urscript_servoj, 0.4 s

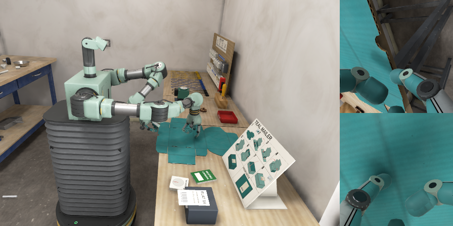R joints 89 6 -90 57 -124 100 66, 632 -16 30, 9 6 -99, -69 72 -2, 20, tips 0 -16 154, 17 10 109, -17 9 109. L joints 106 0 -121 135 -152 109 -59, 396 44 19, 56 17 -81, -77 -23 -59, 9, tips 0 0 147, 16 -9 108, -16 -9 108. Torso joints 255. Base. Camera 422 -1215 721, 4 91 -42, 100 -2 6
servoj([1.5490, 0.1056, -1.5685, 0.9872, -2.1615, 1.7508, 1.1512]) # right
rq_move(219) # right
set_thumb([0.000, -0.016, 0.154]) # right
set_index([0.017, 0.010, 0.109]) # right
set_middle([-0.017, 0.009, 0.109]) # right
servoj([1.8567, -0.0049, -2.1109, 2.3519, -2.6525, 1.8958, -1.0340]) # left
rq_move(239) # left
set_thumb([0.000, 0.000, 0.147]) # left
set_index([0.016, -0.009, 0.108]) # left
set_middle([-0.016, -0.009, 0.108]) # left
set_torso([0.255])
set_base([0.000, 0.000, 0.0000])

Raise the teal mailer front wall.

servoj([1.5834, 0.0203, -1.7132, 0.9391, -2.2243, 1.6505, 0.7691]) # right
rq_move(236) # right
set_thumb([0.000, -0.001, 0.147]) # right
set_middle([-0.016, 0.009, 0.109]) # right
rq_move(238) # left
set_thumb([0.000, 0.000, 0.146]) # left
set_middle([-0.016, -0.010, 0.108]) # left
set_base([0.000, 0.000, 0.0001])
